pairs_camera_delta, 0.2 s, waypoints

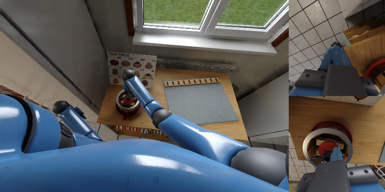R -94 -14 859, -1 47 88, 99 -13 8, 0. L -451 170 801, 0 48 88, 67 -65 36, 36. Base. Camera 910, 0 -47 -88

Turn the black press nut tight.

R: position x=+5 y=+36 z=-18 rotation rx=+0.0 ry=-1.2 rz=-3.3 | L: position x=+0 y=+0 z=+0 | base forward=+0 left=+0 turn_left=+0.0
